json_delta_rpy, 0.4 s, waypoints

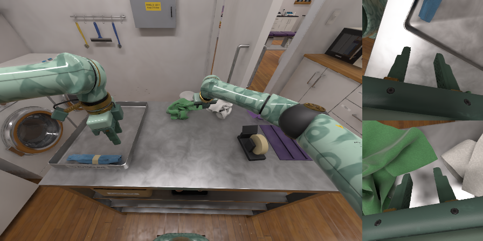R 703 -114 55, 52 2 -85, 9 -100 3, 36. L 416 216 152, -1 0 -100, 97 26 -1, 40. Base. Head 0 45. Camera 163 0 477, 71 0 -71, 0 -100 0

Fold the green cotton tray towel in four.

{"right": {"position": {"x": 27.0, "y": 4.7, "z": -11.7}, "rotation": {"roll": 2.8, "pitch": -3.3, "yaw": -5.1}}, "left": {"position": {"x": -0.3, "y": -0.1, "z": 0.1}}, "head": {"pan": -0.1, "tilt": 0.0}}
